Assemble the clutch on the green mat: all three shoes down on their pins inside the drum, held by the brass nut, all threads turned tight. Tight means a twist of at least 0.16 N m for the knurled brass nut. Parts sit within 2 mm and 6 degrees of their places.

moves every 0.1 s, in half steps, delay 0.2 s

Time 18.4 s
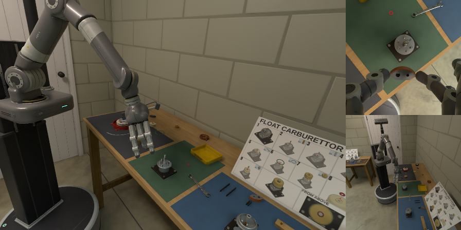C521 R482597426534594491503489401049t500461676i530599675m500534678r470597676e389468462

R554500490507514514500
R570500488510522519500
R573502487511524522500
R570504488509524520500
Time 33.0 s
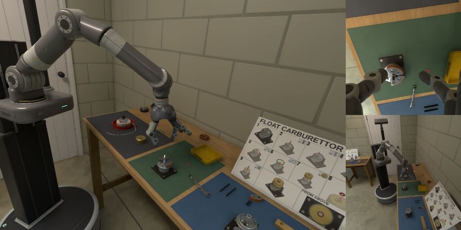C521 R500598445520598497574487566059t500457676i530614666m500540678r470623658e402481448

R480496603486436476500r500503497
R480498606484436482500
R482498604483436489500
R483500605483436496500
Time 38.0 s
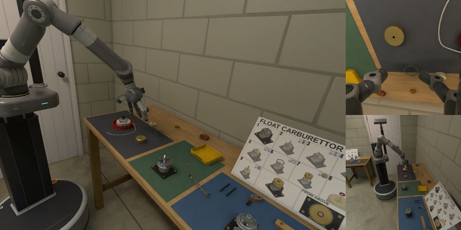C521 R460596492537593502455516588059t500457676i530614666m500540678r470622659e359475464

R503502500
R504504501 B502500499
R503502503 B509500500
B515500499
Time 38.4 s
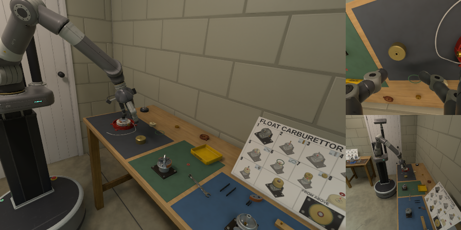C521 R455596489537593501458516590059t500457676i530614666m500540678r470622659e353475465

B521500499
B526500499
R501502498 B532500499
B537500498
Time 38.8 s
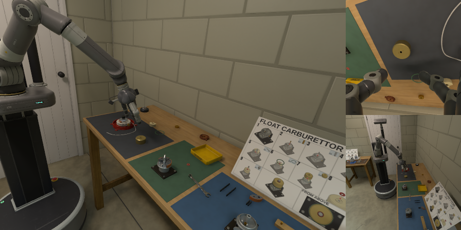C521 R462597483537593501458516590059t500457676i530614666m500540678r470622659e360475459

B542500498
B546500499
B551500499
B555500499
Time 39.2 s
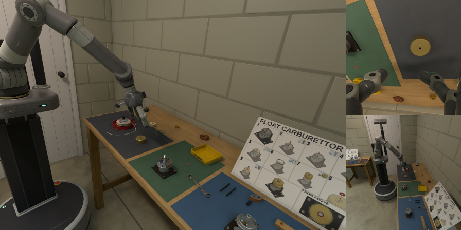C521 R476597471537593501459516590059t500457676i530614666m500540678r470622659e373475447

B559500499
B562500498
B565500498
B567500499
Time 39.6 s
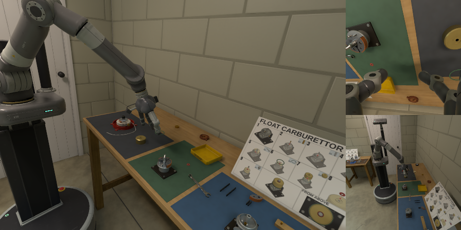C521 R495597453537593501459516590059t500457676i530614666m500540678r470622659e392475430

B569500499
B572500498
B573500498
B573500498
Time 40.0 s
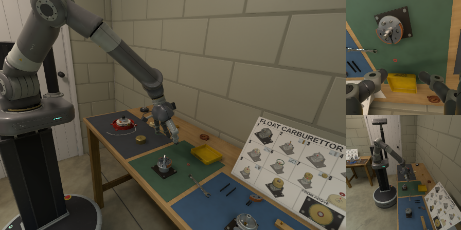C521 R515597435537593501459516590059t500457676i530614666m500540678r470622659e415475410

B573500499
B573500499
B572500498
B571500498
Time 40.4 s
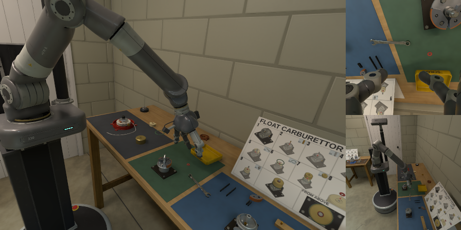C521 R539597413537593500460515590059t500457676i530614666m500540678r470622659e439475388

B569500499
B567500499
B563500499
B561500499
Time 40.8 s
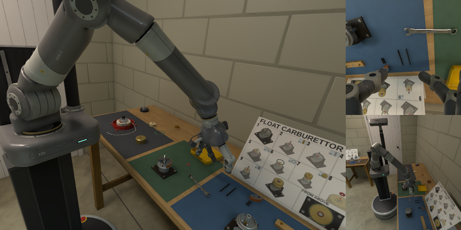C521 R562597391537593500460515590059t500457676i530614666m500540678r470622659e462475367

B558500499
B554500498
B549500498
B545500499
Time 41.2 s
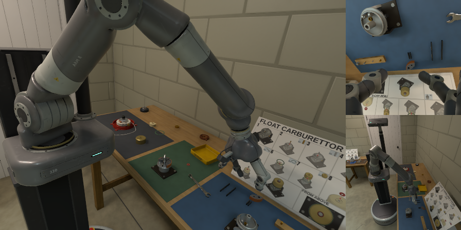C521 R582597373537593500460515590059t500457676i530614666m500540678r470622659e481475349

B540500500
B535500499
B530500499
B524500500
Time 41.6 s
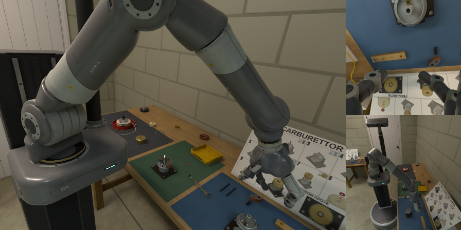C521 R597597358537593500461515591059t500457676i530614666m500540678r470622659e494475337

B518500500
B513500500
B507500500
hold
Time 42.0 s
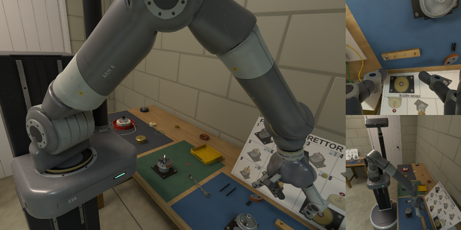C521 R603597352537593500461515591059t500457676i530614666m500540678r470622659e500475331

hold
hold
hold
hold
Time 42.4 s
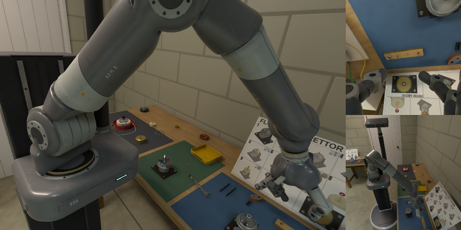C521 R603597352537593500461515591059t500457676i530614666m500540678r470622659e501475331

hold
R497500516499494502500
R495500535495486503500
R493498556490470510500
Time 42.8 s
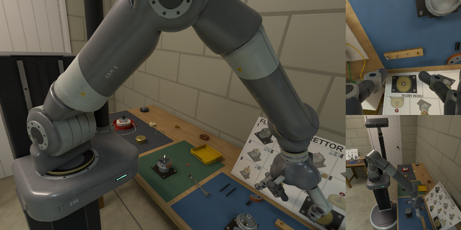C521 R603597352537593500460516590059t500457676i530614666m500540678r470622659e501475331

R492498576486456517500
R490500588488448518500
R488504594489444517500
R488510591490444515500
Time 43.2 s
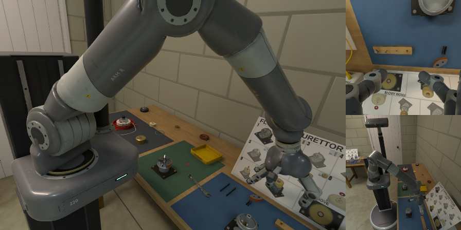C521 R601597366528596501437518575059t500457676i530614666m500540678r470622659e505478334

R491522580493448515500
R494542557492452519500
R498558534492454525500
R500570518494456523500
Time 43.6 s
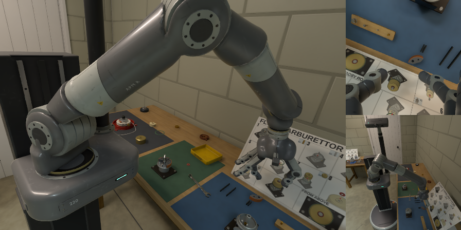C521 R599602385512599502408511538059t500457676i530614666m500540678r470622659e515487339

R502574507495462519500
R500558500497476510500
R500536500
R498514499
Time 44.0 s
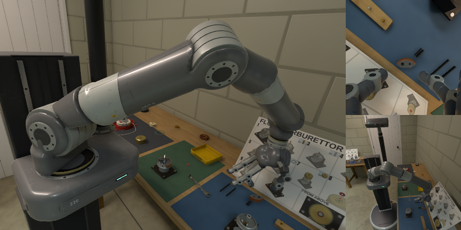C521 R598615388498600500401498512059t500457676i530614666m500540678r470622659e525502343

R498504499
hold
hold
hold
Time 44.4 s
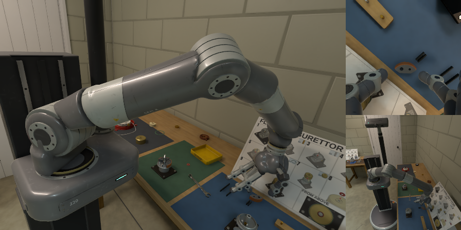C521 R598619388498600500401498510059t500457676i530614666m500540678r470622659e525503343

hold
R493510502
R488520505502500501500
R489526504
R496526502
R498522499
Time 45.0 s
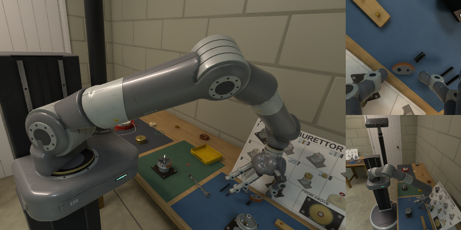C521 R597623389497600500401497511059t500457676i530614666m500540678r470622659e526504342

R500516500t500504500i500511491m500495500r500503497
R500508500t500505500
R500504500t500505500m500495500
Rt500505500m500495500r500503497
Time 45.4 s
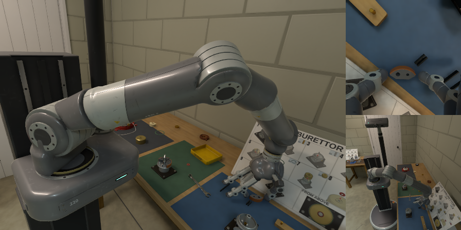C521 R597626389497600500401497510053t500460676i530622659m500537678r470622660e527506343

Rt500505500m500499500
Rt500502499m500497499
Rt500504499i500498502m500493498r500501499
R498498499t500506499i500493506m500489498r500497503
R498484499t500506499i500490508m500490498r500493505
R500462500t500507499i500491507r500492506
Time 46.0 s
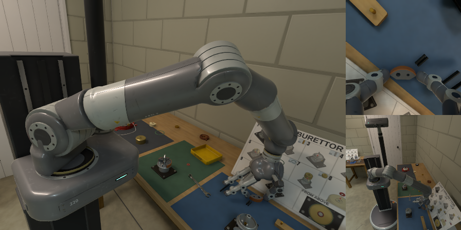C521 R597626388497600500401497510050t500461676i530621660m500534678r470619662e527506343

R499434502501502498500i500492506r500492506
R496412502500504497500i500492505r500492505
R487404503502510488500i500492505r500492505
R472408508505514481500i500492505r500496503
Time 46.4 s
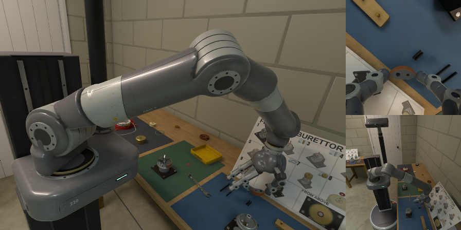C521 R596613389499600501401499512049t500462676i530612667m500534678r470610669e522498342

R449426515508516475500i500492505r500494503
R428448521510516472500i500492505r500496502
R412466528512516473500r500501499
R401476530515518476500
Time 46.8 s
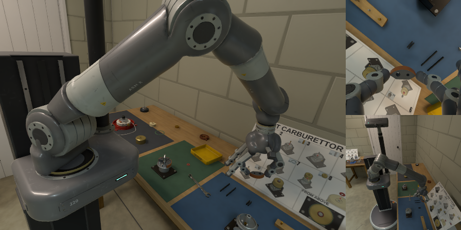C521 R584596393521598506405519526049t500462676i530601674m500534678r470599676e506478339

R395484530514518486500
R395490527511518496500
R397494524510516503500
R397496524509516508500
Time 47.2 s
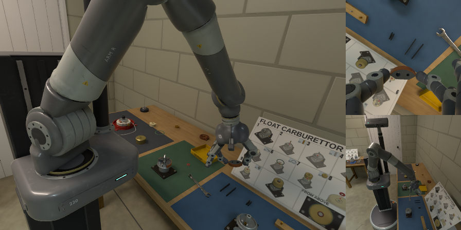C521 R562593399531594511412525541049t500462676i530599675m500534678r470603674e486462345

R397496521508516509500
R397496521508516509500
R397498521508516512500
R395500520506518515500
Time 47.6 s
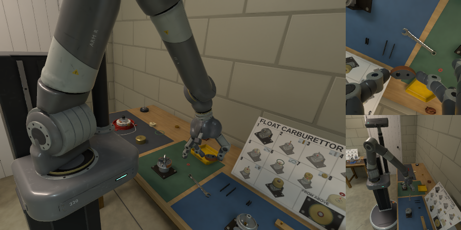C521 R542592404529595514416518551049t500462676i530599675m500534678r470603673e470455349

R397500519501518521500
R400500521497516529500
R400502524493516531500
R400504527490518531500
